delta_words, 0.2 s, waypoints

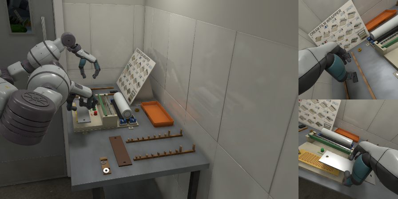R -292 560 1157, -6 98 20, 96 0 29, 29, tips 24 24 136, 25 92 137, 9 56 79. L -352 540 1619, -1 100 -1, -96 -1 -29, 40, tips 22 -28 153, 34 -88 154, 9 -88 154. Base. Camera 1476, 2 39 92, 100 -5 0

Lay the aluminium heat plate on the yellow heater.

R left 12 up 4 away 40 tipaway 0 close 15t501519494i503482494m500500500 L right 0 tipaway 0t500499500i500501500m500500500 B500500500
